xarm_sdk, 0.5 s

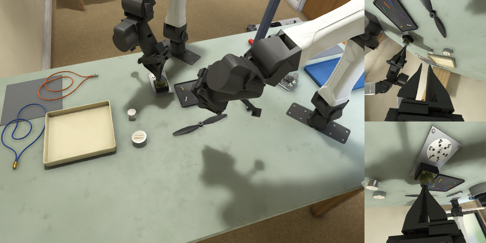R 271 -222 64, -2 52 -85, -100 -2 1, 3. L 344 15 156, 5 -77 -63, 94 25 -22, 16. Camera 722 238 673, -46 -36 -81, -61 79 0
right.set_servo_cartesian([270.6, -222.5, 63.6, 179.5, 31.3, -89.2])
right.set_gripper_position(29)
left.set_servo_cartesian([344.0, 15.3, 156.4, -160.7, 47.8, 119.3])
left.set_gripper_position(179)

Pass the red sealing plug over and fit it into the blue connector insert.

right.set_servo_cartesian([255.3, -223.0, 65.6, 175.6, 31.4, -91.5])
right.set_gripper_position(448)
left.set_servo_cartesian([344.0, 15.3, 156.4, -160.6, 47.8, 119.3])
